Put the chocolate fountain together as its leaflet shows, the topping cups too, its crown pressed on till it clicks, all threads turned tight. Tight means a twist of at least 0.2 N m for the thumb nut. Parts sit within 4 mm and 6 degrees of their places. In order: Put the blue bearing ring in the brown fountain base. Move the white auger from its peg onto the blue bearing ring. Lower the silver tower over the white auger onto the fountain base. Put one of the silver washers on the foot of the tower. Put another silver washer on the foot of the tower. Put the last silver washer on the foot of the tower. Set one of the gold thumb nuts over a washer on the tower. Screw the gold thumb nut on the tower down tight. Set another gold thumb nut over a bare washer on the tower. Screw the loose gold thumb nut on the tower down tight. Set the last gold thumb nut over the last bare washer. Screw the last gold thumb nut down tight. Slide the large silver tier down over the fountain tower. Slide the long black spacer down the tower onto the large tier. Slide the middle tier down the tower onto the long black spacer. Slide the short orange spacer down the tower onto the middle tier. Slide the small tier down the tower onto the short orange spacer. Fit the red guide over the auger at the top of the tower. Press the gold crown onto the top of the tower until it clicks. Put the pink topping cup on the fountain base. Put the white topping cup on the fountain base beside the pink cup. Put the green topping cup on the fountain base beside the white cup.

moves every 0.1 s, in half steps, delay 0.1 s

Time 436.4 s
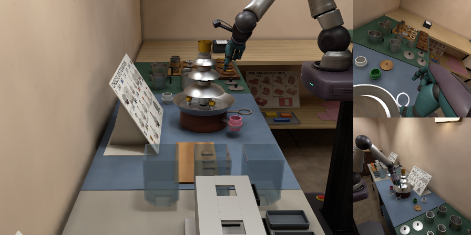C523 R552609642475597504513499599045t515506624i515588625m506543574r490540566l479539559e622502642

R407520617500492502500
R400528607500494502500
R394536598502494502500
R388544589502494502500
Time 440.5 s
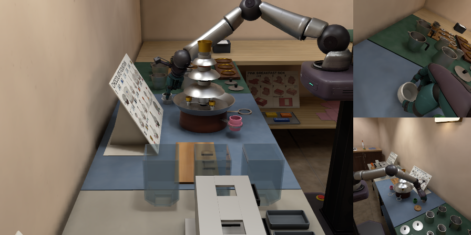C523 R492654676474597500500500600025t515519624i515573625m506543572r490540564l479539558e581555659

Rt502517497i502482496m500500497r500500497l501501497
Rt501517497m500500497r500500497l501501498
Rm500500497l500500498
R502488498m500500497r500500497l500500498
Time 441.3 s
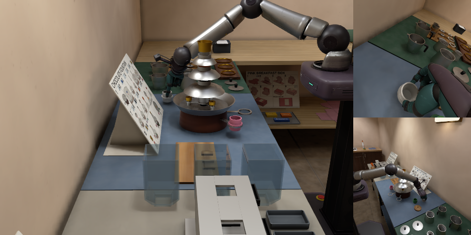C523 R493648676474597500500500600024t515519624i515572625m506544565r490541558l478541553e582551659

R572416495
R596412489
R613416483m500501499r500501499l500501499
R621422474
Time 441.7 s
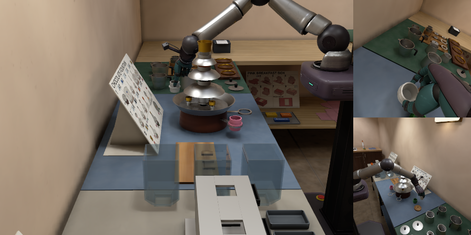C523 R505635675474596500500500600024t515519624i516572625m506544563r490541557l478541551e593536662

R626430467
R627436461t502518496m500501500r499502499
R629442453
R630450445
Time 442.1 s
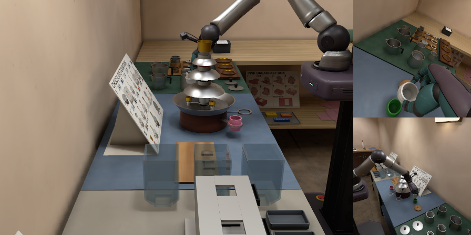C523 R525624670473596500500500600025t515519624i516572625m506545563r490543556l478542551e607519660

R630456439e585422461
R627464430
R623470421
R618478412
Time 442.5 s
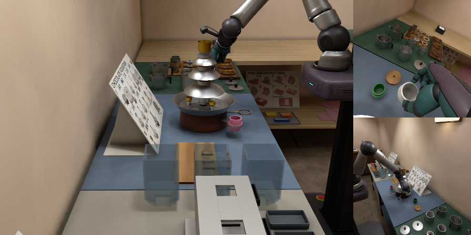C523 R542618661473596500500500600025t515519624i516572625m506545563r490543556l478542551e617510655

R613486405
R605496398
R596504390
R585516384e493488462
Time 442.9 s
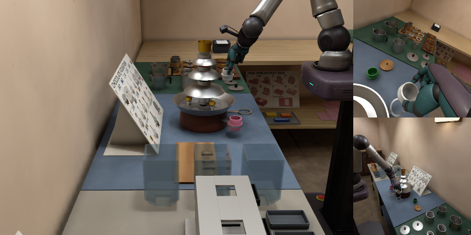C523 R562616644473596501500500600025t515519624i516572625m506545563r490543556l478542551e627500643

R572528377
R556544376
R537560377498498500500
R520572394
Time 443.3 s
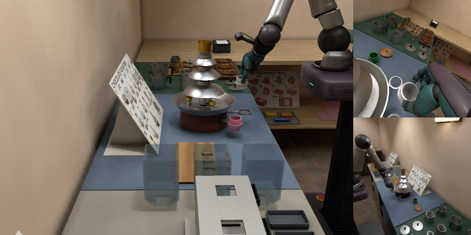C523 R571621627474596501500500600025t515519624i516572625m506545563r490543556l478542551e622501640

R509580420
R501576449
R501568476
R502550490
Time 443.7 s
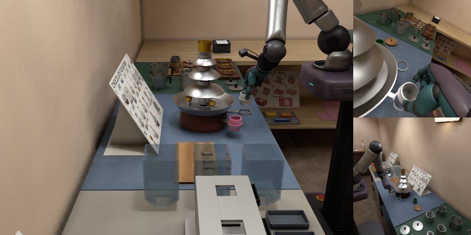C523 R572634614474596500500500600025t515519624i516572625m506545563r490543556l478542551e598514636

R502530498
hold
hold
hold
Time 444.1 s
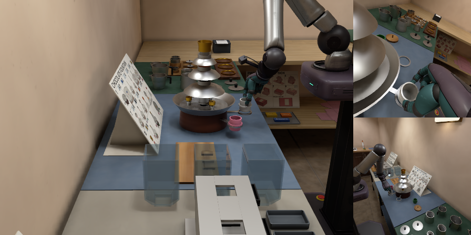C523 R572638614474596500500500600025t515519624i516572625m506545563r490543556l478542551e594517635

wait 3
R502498502
hold
hold
R503500505
R503502505
hold
R502504502
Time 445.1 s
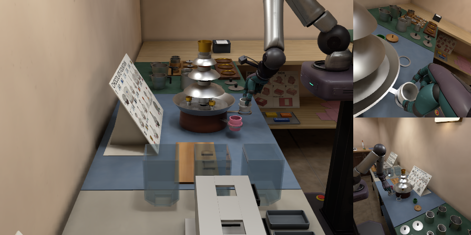C523 R572638614474596500500500600025t515519624i516572625m506545563r490543556l478542551e594517635

R502508502e489514506
R502514500
R502522500
R502528500
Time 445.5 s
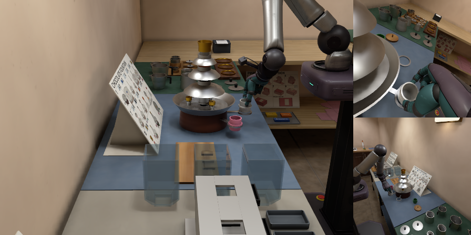C523 R572640615474596500500500600025t515519624i516572625m506545563r490543556l478542551e593518636

R502528500
R502524500
R502516500
hold
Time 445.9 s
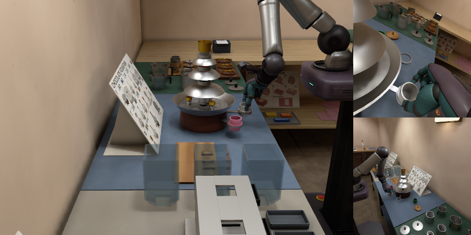C523 R572645615474597500500500600025t515519624i516572625m506545563r490543556l478542551e588523635

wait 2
Rt502513498i501487498
Rt500504499i500496499
Rt500499500i500501500
Rt500497500i500503500
Rt500495500i500505500
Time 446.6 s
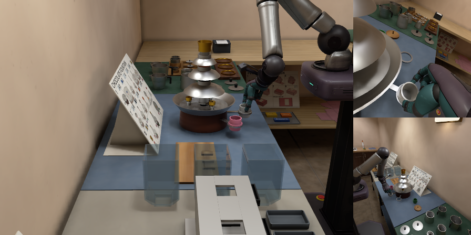C523 R572645615474596500500500600027t515517624i515574625m506545563r490543556l478542551e588523635

Rt500494500i500507500m500499505r500498504l500498504
Rt500496500i500505500m500500506r500499504l500499503
Rt500499500m500500506r500498507l501498505
R502496502m500500506r500499504l501499502
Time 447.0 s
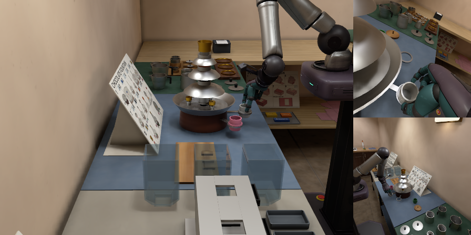C523 R572645615474596500500500600035t515512624i515580625m506544567r490542559l478541553e588524635

R506484501m500499505r500500504l500500502
R510470502m500499504r500500502l501499503
R512460500r500500502
R514458501r500500502l501499503
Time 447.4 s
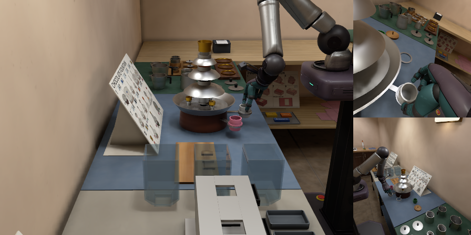C523 R573643615474596500500500600035t515513624i515580625m506544573r490541564l478540556e589522635

R510468500r500500502
R506480501r500499501
R504492503500500498500
hold
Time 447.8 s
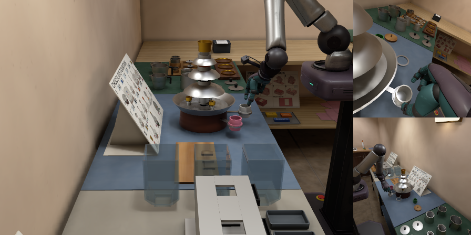C523 R574638615474596500500500600035t515513624i515581625m506544574r490540566l479539559e595516636

hold
hold
R499496518t500493500i500507500
R493490539500496502500
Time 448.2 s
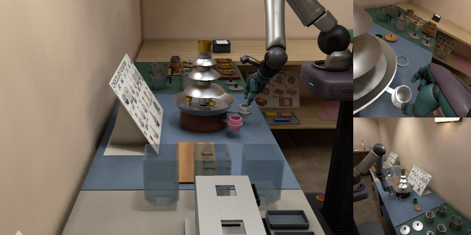C523 R574638615475597500499500600035t515513624i515581625m506544574r490540566l479539559e595516636

R482482572500494502500
R473474599500490500500i500502500e580460552
R460466617500488500500e596456553
R450460623500486500500e599456547
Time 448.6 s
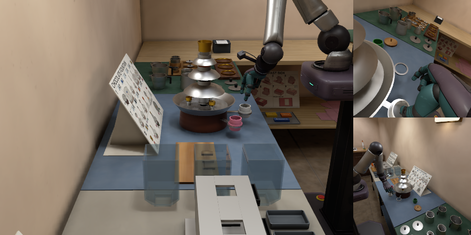C523 R570635628475597498495500600045t515506624i515588625m506544574r490540566l479539559e605511643

R435458620502484502500e589464535
R422460613502482502500e570476529
R405466602502482500500e542494528
R393472592502484500500e514508533
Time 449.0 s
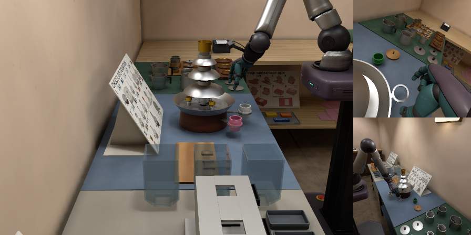C523 R558629646474597496486500599045t515506624i515588625m506544574r490540566l479539559e618506649

R383484580500486500500
R378496573500488502500
R374510564500488502500
R373522558500490502500
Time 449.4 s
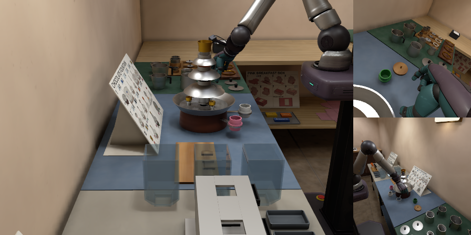C523 R542627657475597494479500598045t515506624i515588625m506544574r490540566l479539559e616509653

R379538550500492502500
R390554544502494502500e426582537
R417564531e433580532
R445568520
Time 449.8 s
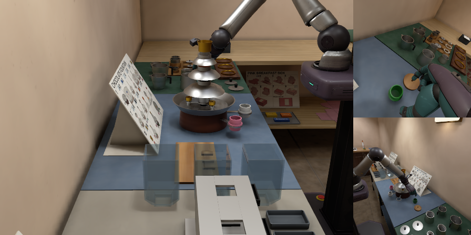C523 R521634666475597493474500597045t515506624i515588625m506544574r490540566l479539559e603523661

R470566509
R487558502500500500500
R496540497
R501522496
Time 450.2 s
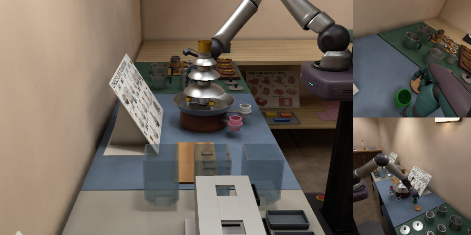C523 R517644667475597493474500597045t515506624i515588625m506544574r490540566l479539559e597531663

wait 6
R502498498
hold
hold
R502508498t500506500i500495500
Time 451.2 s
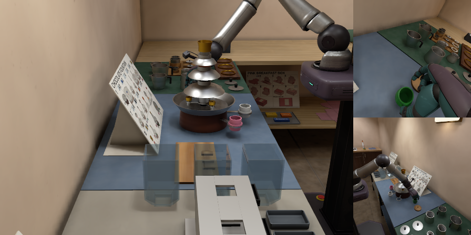C523 R517645667475597493474500597045t515506624i515588625m506544574r490540566l479539559e597531663

R502520498
R502534498i500495500
R502540498t500505500i500495500
R502538500i500495500
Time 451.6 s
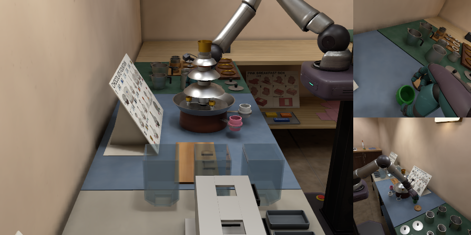C523 R517649666475597493474500597036t515512624i515582625m506544574r490540566l479539559e595534663

R502532498i500495500
Rt500503500i500495500
Rt500504500i500495500
R502502500i500495500
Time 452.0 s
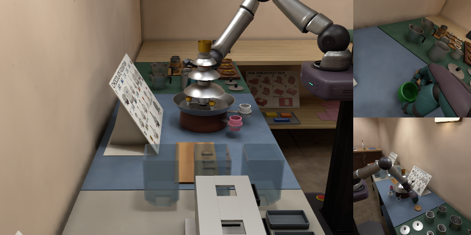C523 R517653666475597493474500597029t515516624i515576625m506544574r490540566l479539559e593537663

Rt500504500i500501500
Rt500504500
Rt500505500i500493499
Rt501511498i501486497m500500497r500500497l500501498
Rt501516497i502480496l501500497
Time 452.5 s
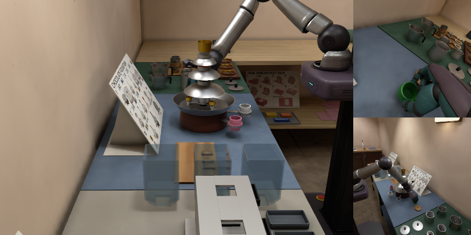C523 R517654666475597493474500597025t515519624i515575625m506544574r490540566l479539559e593537664

Ri502483496m500500497r500500497l501500497
Rt501518496i502483496m500500497r500500497l501501497
Rm500500497l501500498
Rm500500497r500500497l500500498
R500488498m500500497r500501497l500500498
